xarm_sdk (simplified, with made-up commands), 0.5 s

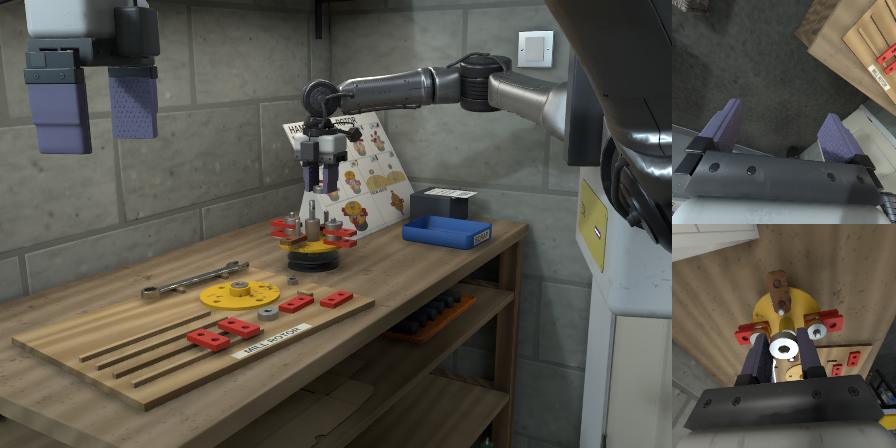R 538 -478 158, 0 0 -100, -94 35 0, 32. L 515 346 351, 0 0 -100, 0 -100 0, 94. Base. Camera 214 846 404, 21 -95 -23, -98 -21 -1
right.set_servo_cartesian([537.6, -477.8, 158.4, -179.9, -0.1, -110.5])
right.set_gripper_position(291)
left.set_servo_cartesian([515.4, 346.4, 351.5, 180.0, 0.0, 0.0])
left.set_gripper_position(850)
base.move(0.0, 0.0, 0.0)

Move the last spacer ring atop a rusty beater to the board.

right.set_servo_cartesian([575.5, -378.0, 163.2, -180.1, -0.2, -110.5])
right.set_gripper_position(0)
left.set_servo_cartesian([515.7, 346.6, 351.7, 180.0, 0.0, 0.0])
